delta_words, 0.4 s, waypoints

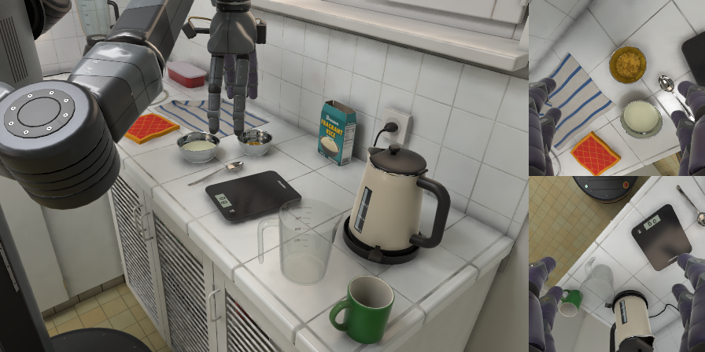R -49 311 765, 0 100 0, 12 0 99, 151, tips 22 -87 176, 22 87 176, -22 87 176, -22 -87 176. L -61 391 1201, 15 97 21, -4 22 -97, 151, tips 22 88 176, 22 -88 176, -22 -88 176, -22 88 176. Camera 646, 1 52 85, 100 -2 0

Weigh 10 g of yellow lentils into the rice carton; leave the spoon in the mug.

R right 0 L right 142 down 40 near 35 tipaway 3 ccw 12 tipright 23
